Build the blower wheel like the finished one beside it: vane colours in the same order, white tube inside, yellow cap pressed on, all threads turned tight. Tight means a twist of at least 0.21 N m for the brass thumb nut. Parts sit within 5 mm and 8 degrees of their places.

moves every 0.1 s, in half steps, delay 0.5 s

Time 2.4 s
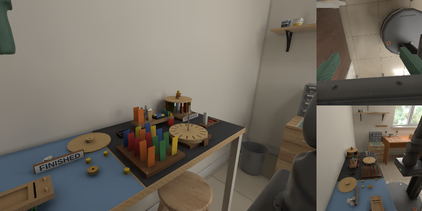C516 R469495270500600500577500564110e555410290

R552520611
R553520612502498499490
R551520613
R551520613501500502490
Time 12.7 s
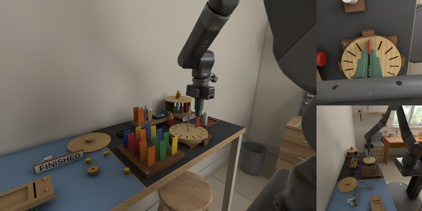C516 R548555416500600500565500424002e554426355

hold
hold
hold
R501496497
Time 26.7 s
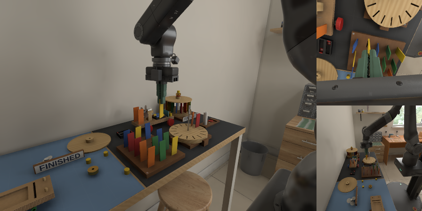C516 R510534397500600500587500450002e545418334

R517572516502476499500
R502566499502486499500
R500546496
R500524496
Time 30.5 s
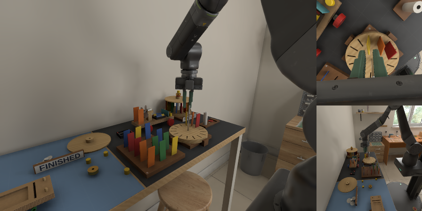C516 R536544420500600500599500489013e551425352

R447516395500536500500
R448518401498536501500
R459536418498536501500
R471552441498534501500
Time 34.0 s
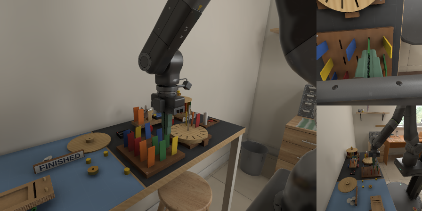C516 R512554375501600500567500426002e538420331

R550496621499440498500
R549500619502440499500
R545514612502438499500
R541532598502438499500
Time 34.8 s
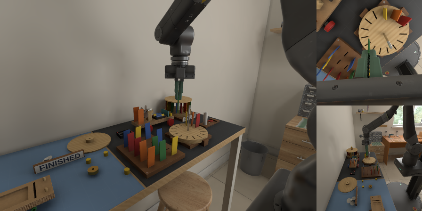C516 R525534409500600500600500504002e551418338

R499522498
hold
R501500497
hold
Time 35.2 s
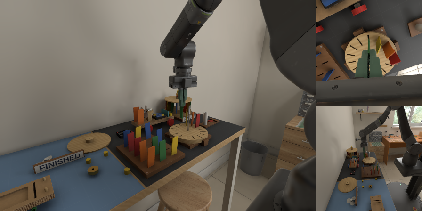C516 R530547420500600500593500537002e548426352

hold
hold
hold
R498498496
hold
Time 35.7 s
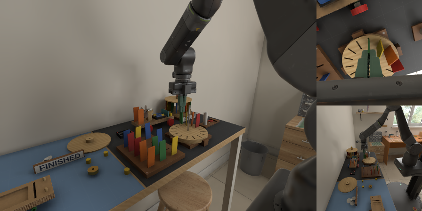C516 R530551420500600500592500538002e546428355

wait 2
R501504497
R503510496
R501512497
R501510497
R501508497
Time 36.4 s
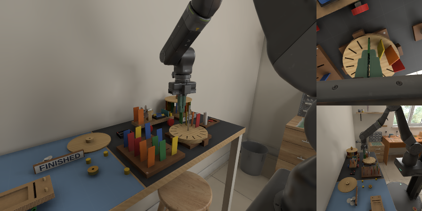C516 R529551420500600500592500538002e546428355

R501504497
R499502498
hold
hold
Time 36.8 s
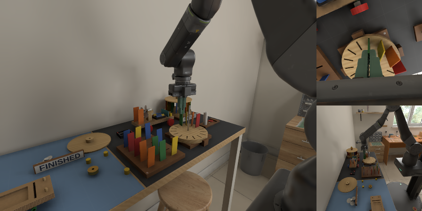C516 R530554419500600500592500538002e546429356

hold
R501504497
R501510497500500500511
R501508497
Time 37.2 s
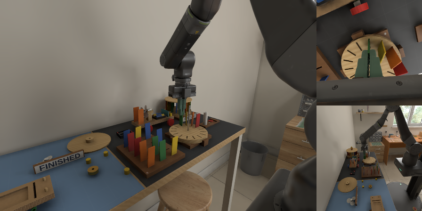C516 R530555419500600500592500538002e545429357

hold
hold
R502496499
R500482500
R497464495501506502500
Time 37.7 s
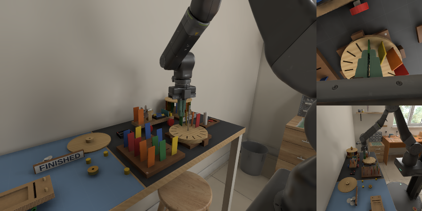C516 R530556419500600500592500538002e545430357

R487452475501530502500
R473452453500554500503
R454470425500572500500
R439490401500580500504
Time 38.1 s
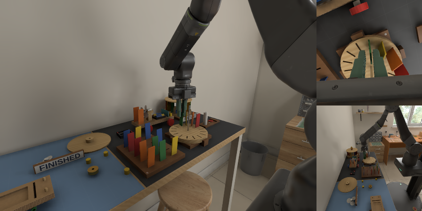C516 R530556419500600500592500538013e545430357

R432498389498584501500
R433500391498584501500
R441508405500582500500
R452520421500574500500
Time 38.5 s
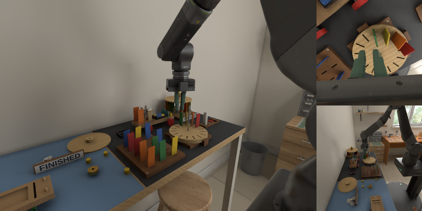C516 R525547413500600501599500511013e546425350

R470526452499554503500
R490526481499534503500
R500518496498516501500
hold
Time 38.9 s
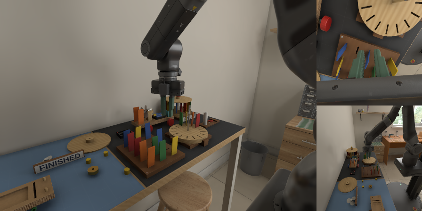C516 R511547390500600500588500452017e542420337

R502500499500500500500
hold
hold
R502512499
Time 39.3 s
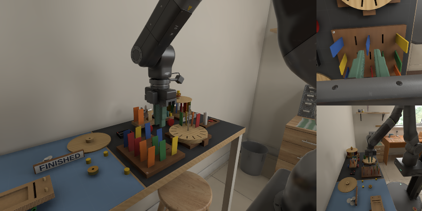C516 R506552381500600500565500424017e538421333

R502526499
R502534499
R500532500500500500483
R500518500
R501506497
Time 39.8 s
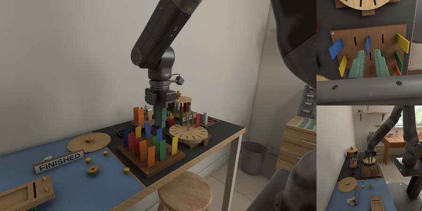C516 R506553381500600500565500424017e537421333

hold
R502496499
R502482499
R502464499501496502500
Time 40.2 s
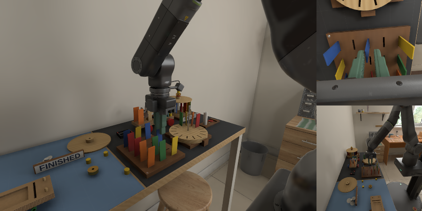C516 R506559381500600500565500424017e533424337

R501438497501476502500
R503416501500452500500
R510404515499430498500
R520408533499416498500
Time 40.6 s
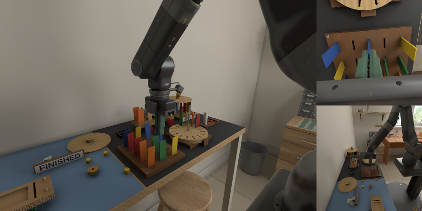C516 R506560381500600500565500424002e533424337

R536440565500412500500
R551474593500412500500
R560494609500414500500
R559500607502414499500
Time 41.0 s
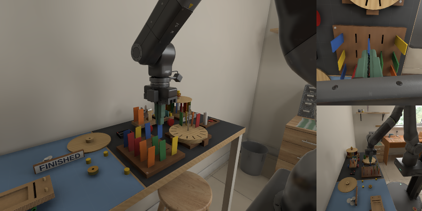C516 R506547381500600500578501437002e540419331

R551520588502412499500
R538542568502414499500
R522560538502432499500
R508566511502454499500
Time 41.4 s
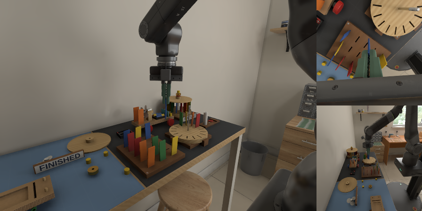C516 R513534394500600500600500495002e548417332

R501556497502476499500
R500540496
R500522496
R499506498
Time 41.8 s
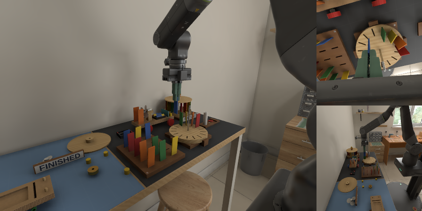C516 R523538414500600499583501556002e548422346

hold
hold
R501504497
R501508497
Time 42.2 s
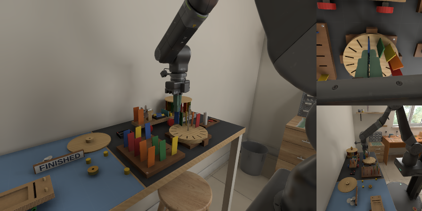C516 R525551416500600500569500573002e544427352

R501510497
R501510497
R501508497
R499506498
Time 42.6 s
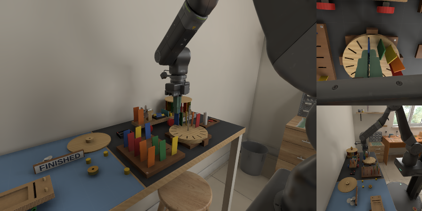C516 R524552416500600500569500572002e544428353

hold
hold
hold
hold
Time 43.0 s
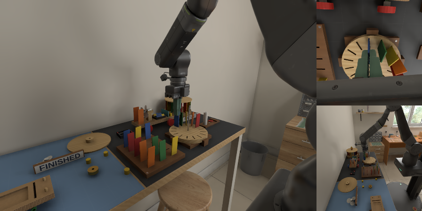C516 R524554416500600500569500572002e543428354

hold
R501506497
R501512497501500502511
hold
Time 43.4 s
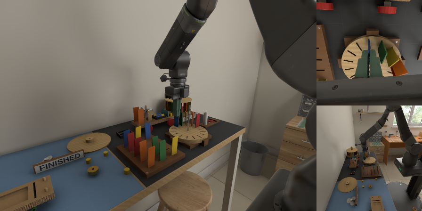C516 R524555416500600500569500572002e543429354

hold
hold
hold
R502486499
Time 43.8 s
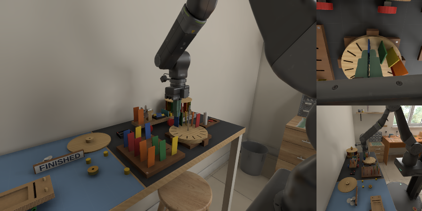C516 R524556416500600500569500572002e543429355

R499470498500504500500
R491452487500522500500
R480448470500544500500
R460464442500562500500
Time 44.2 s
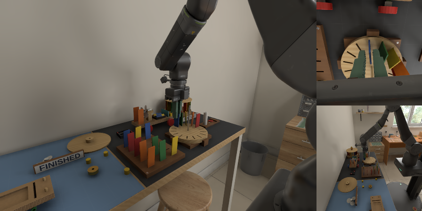C516 R524556416500600500569500572013e542429355

R441488418500572500503
R431498408500576500500
R432498405498578501500
R432498405498578501500
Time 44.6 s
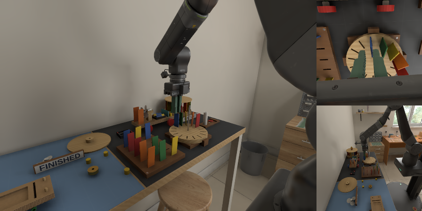C516 R523549414500600500577500564013e544427352

R432500405500578500504
R432500405500578500500
R434500408499578503500
R445510421499574503500
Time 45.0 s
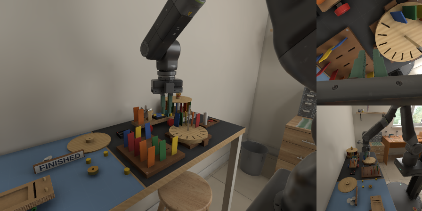C516 R510546397500600501599500516013e541422340

R459522440499564503500
R476528467498546501500
R492524489500528500500
R501514497500514500500
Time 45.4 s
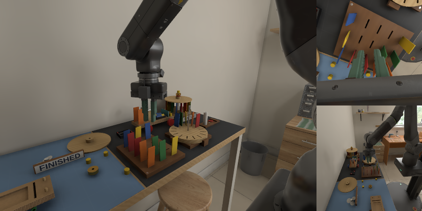C516 R495546377501600500591499459017e536420329

hold
hold
hold
hold
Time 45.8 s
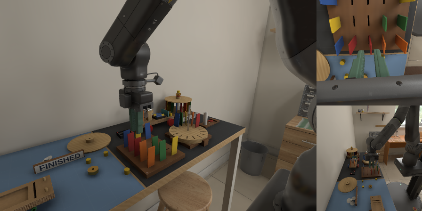C516 R487551366500600500567500426017e530421324

hold
R503498501
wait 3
R502514499
R502528499
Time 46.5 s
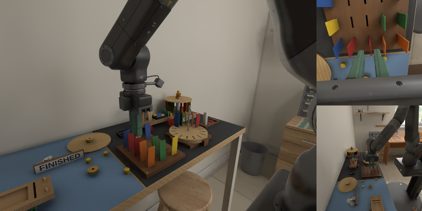C516 R487552366500600500564500424017e529422325

R502534499
R502530499501500502483
R502520499
R502506499500500500500
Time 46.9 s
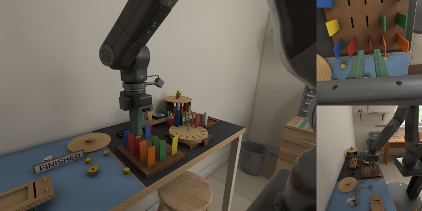C516 R488553366500600500565500424017e529422325

hold
R502496499
R502482499
R502464499500502500500
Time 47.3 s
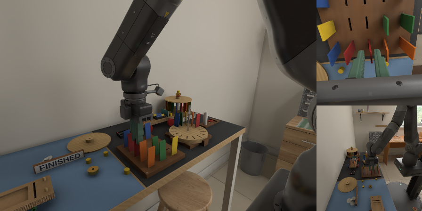C516 R488560366500600500565500424017e525425327

R503434501500514500500
R505410504500526500500
R517402518500538500500
R531412538500546500500
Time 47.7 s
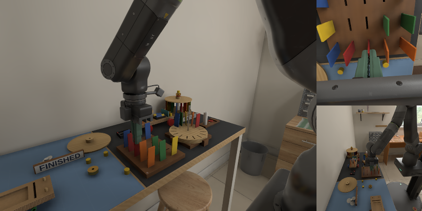C516 R488560366500600500565500424002e524425328

R551444566500546500500
R566478587500544500500
R574496597500542500500
R576498598502542499500
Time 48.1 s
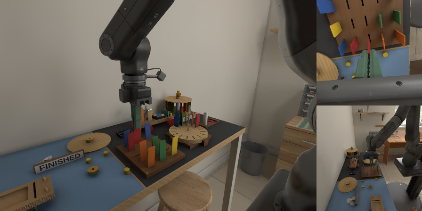C516 R488544367500600500554500416002e533420323

R575496596502542499500
R575500594502542499500
R568518586502544499500
R556540572500546500500
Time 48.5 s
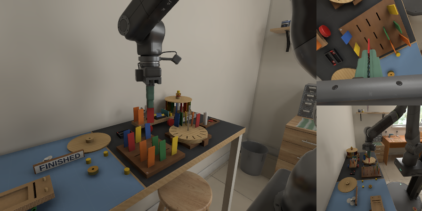C516 R500534382500600500522500402002e543416325

R533560541500536500500
R511570512502524499500
R501560497502512499500
R500542496
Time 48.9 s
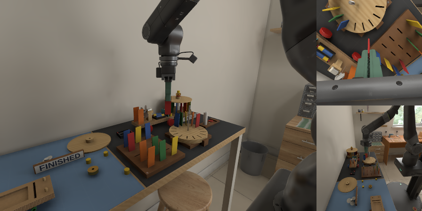C516 R515534403500600500490500400002e547418335

R499520498
hold
hold
hold
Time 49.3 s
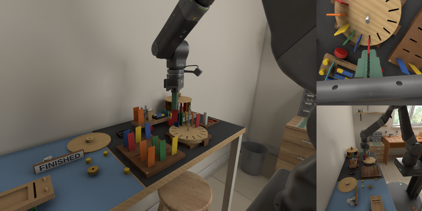C516 R521547411500600500467500406002e545424347

R502500499
hold
R501500497
hold
hold
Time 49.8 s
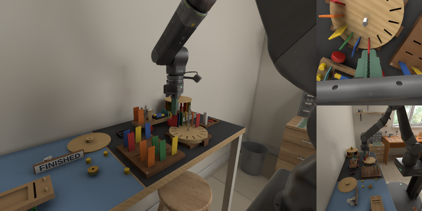C516 R521551410500600500467500406002e543426350

hold
R499504498
R499510498
R499512498
R502510499
R502508499
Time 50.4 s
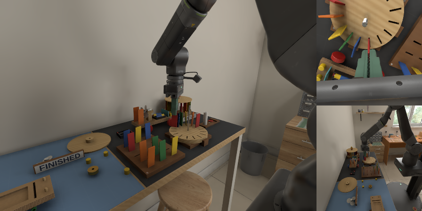C516 R521552410500600500467500406002e543426350

R502506499
hold
hold
hold
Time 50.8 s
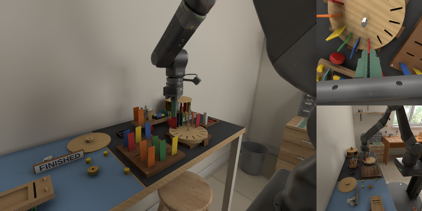C516 R521554410500600500467500406002e542427351

hold
R499498498
hold
hold
R501498497
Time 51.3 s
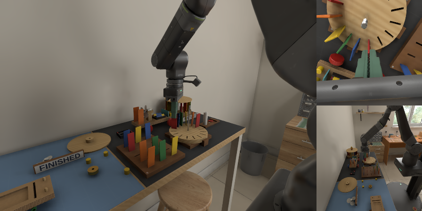C516 R521555411500600500467500406002e541428352

hold
hold
R501504497
R501510497500500500511
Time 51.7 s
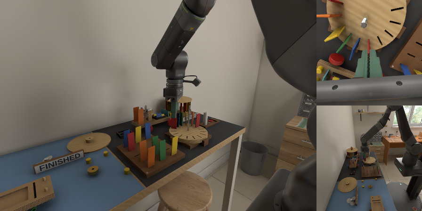C516 R521555410500600500467500406002e541428352

R502508499
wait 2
R499496498
R499484498
R499466494500496500500
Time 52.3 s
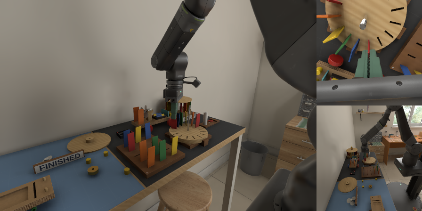C516 R521556410500600500467500406002e541428352

R490454476500480500500
R477450451500464500503
R459468422500452500500
R447488399500446500500
